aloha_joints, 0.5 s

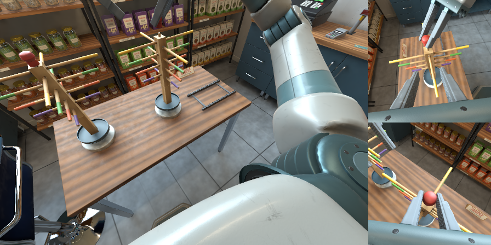R joints 95 47 -59 93 -92 88 11, 719 -256 1246, 49 35 -80, 58 -81 0, 31. L joints 94 2 -42 60 -94 97 -24, 704 -117 1291, 7 -64 -77, -99 -10 0, 50. Torso joints 702. Base. Camera 123 -38 1420, 54 -30 -79, -49 -87 0
[1.644, 0.026, -0.731, 1.054, -1.640, 1.700, -0.421, 0.39, 1.665, 0.821, -1.037, 1.631, -1.606, 1.529, 0.196, 0.24, 0.702, 0.000, 0.000, 0.000]

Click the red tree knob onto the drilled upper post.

[1.644, 0.027, -0.731, 1.055, -1.639, 1.700, -0.421, 0.39, 1.646, 0.827, -1.039, 1.647, -1.614, 1.513, 0.200, 0.00, 0.702, 0.000, 0.000, 0.000]
